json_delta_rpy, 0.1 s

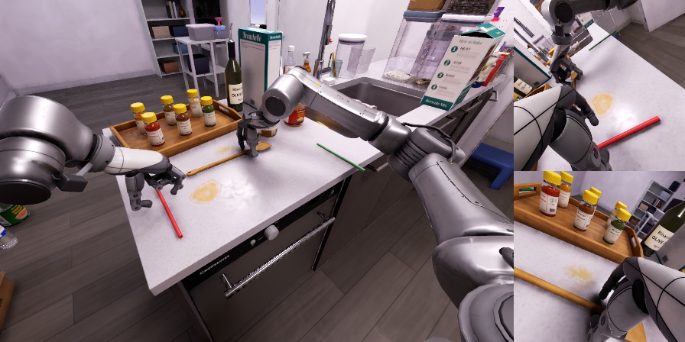R 675 -134 5, -3 14 -99, 97 25 0, 16, tips 16 29 122, 18 74 123, 7 47 80, -11 44 71. L 500 97 35, -1 0 -100, -46 89 0, 25, tips 15 -22 122, 17 -79 124, 7 -47 80, -11 -43 71. Camera 138 -23 383, 74 -20 -64, -26 -96 0

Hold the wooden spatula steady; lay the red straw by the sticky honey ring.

{"right": {"grip": 0.09}, "left": {"position": {"x": 0.1, "y": 0.1, "z": -7.5}, "grip": 0.17}}
